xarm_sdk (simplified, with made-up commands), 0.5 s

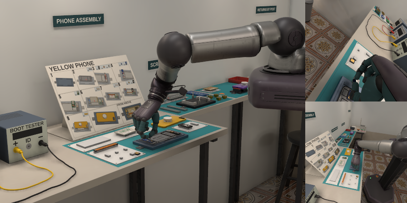R 499 -9 32, 0 0 -100, 45 89 0, 1, tips 17 34 106, 19 56 109, 6 44 66, -10 42 59, -21 41 54. Camera 58 1382 525, 28 -93 -24, -96 -29 0
arm.set_servo_cartesian([498.9, -9.3, 32.2, -180.0, 0.1, 153.3])
arm.set_gripper_position(7)
arm.move_thumb(17.2, 34.3, 106.5)
arm.move_index(19.0, 55.6, 108.7)
arm.move_middle(6.4, 44.5, 66.2)
arm.move_ring(-9.6, 41.6, 58.8)
arm.move_little(-21.5, 41.0, 53.6)

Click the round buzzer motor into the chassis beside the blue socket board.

arm.set_servo_cartesian([486.3, -32.5, 17.7, -179.8, 0.1, 153.1])
arm.set_gripper_position(2)
arm.move_thumb(17.5, 37.7, 104.8)
arm.move_index(19.5, 52.1, 107.0)
arm.move_middle(6.5, 44.5, 66.2)
arm.move_ring(-9.8, 41.0, 59.4)
arm.move_little(-21.2, 41.0, 53.6)
